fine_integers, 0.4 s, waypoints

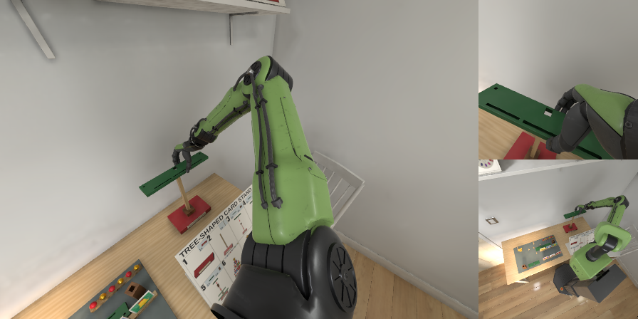R 569 -408 357, 9 27 -96, 99 -16 4, 54, tips 14 12 124, 23 81 126, 6 81 126, -10 44 56. Base. Head -60 39. Camera 93 -75 816, 39 -68 -63, -87 -50 0
56880,-40795,35744,-22546,-19309,-3657,5408,1417,1189,12446,2331,8093,12557,594,8100,12551,-998,4354,5598,0,0,0,-10529,6766

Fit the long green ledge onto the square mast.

56835,-40672,34645,-22856,-19235,-3390,3961,1688,4195,11847,2278,6580,12352,565,6681,12248,-997,4362,5601,-1,0,1,-10515,6769
